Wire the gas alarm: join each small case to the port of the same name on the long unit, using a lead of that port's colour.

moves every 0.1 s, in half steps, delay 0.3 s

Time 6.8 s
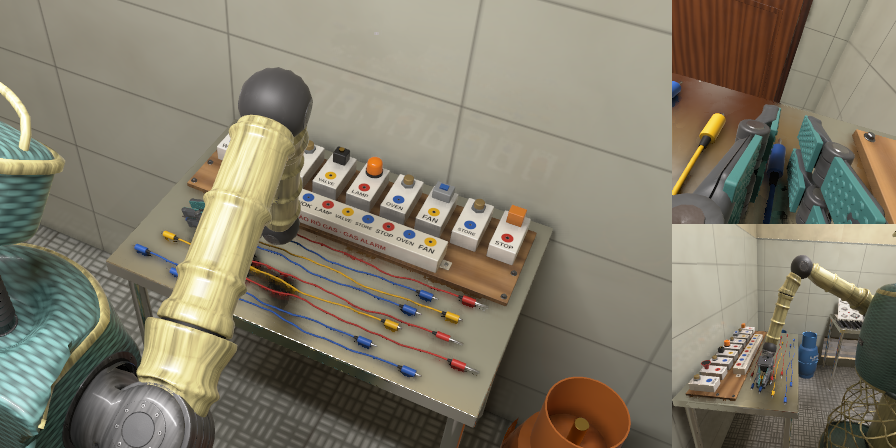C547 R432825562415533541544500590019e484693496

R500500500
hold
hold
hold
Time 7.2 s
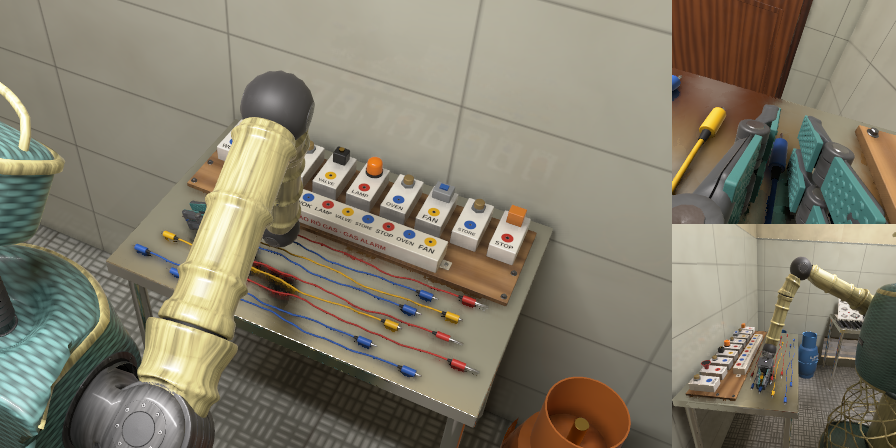C547 R432827562415532541544500590019e485694497

hold
hold
R500500500500500500481
hold
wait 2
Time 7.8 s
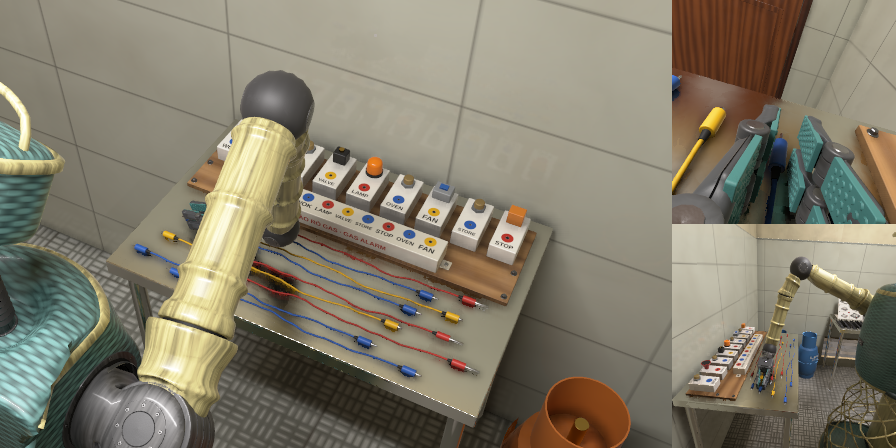C547 R432827562415533541544500590017e485694497

hold
Re523504495
Re553510487
R502500499e571516480
Re574520478
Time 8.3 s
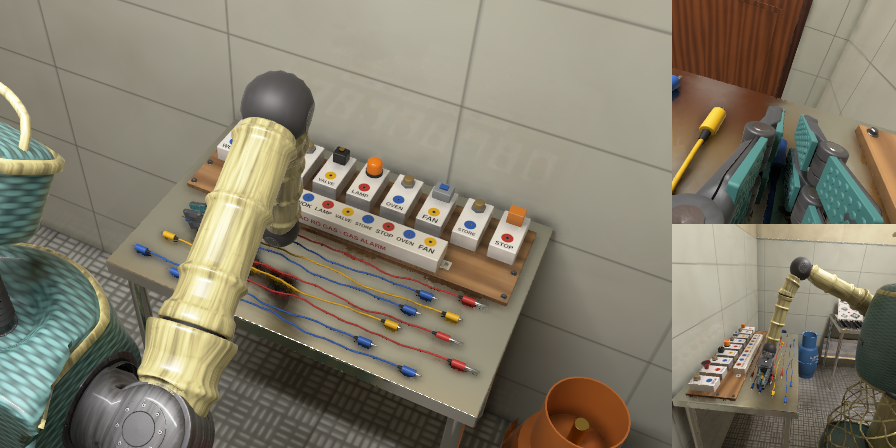C547 R432827562415533541544500590013e487694496

Re573522476
Re571526478
Re569528477
R502502499e566532476
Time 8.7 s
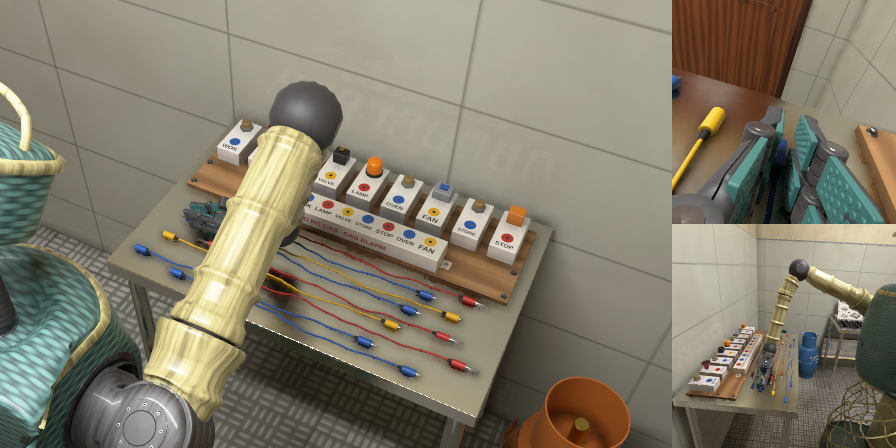C547 R432827562415533541544500590013e502698492

Re565536475
Re562536474
Re557536475
Re555538474
